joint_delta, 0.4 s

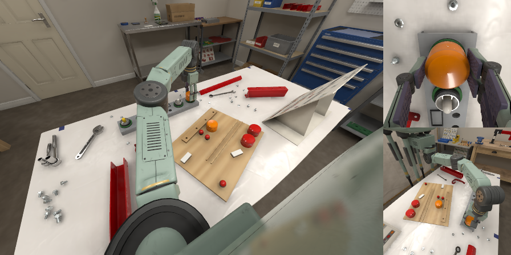R joints 9 102 94 43 79 96 34, 812 -352 66, 0 1 -100, -100 -5 0, 55. Torso joints 577. Base. Head -29 48. Camera 225 -38 505, 59 -32 -74, -48 -88 0

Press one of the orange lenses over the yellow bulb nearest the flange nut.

R497496501505502495498491 B500500500 E500500
